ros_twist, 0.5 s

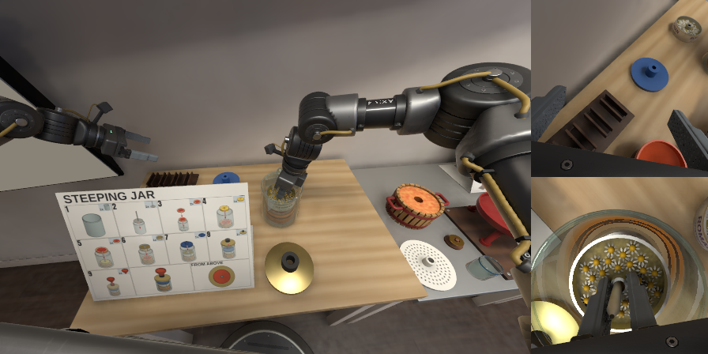R 525 -10 113, 6 20 -98, 94 -33 0, 17. L 596 437 207, 49 -59 -64, -77 -64 1, 110. Base. Head 5 45. Camera 132 7 578, 70 6 -71, 9 -100 0

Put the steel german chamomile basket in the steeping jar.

right_twist: {linear: {x: 0.000, y: 0.001, z: -0.027}, angular: {x: 0.00, y: 0.00, z: 0.00}}
right_gripper: {position: 0.000}
left_twist: {linear: {x: 0.000, y: 0.000, z: 0.000}, angular: {x: 0.00, y: 0.00, z: 0.00}}
left_gripper: {position: 0.110}
cmd_vel: {linear: {x: 0.000, y: 0.000}, angular: {z: 0.000}}
head: {pan: 0.00, tilt: 0.00}
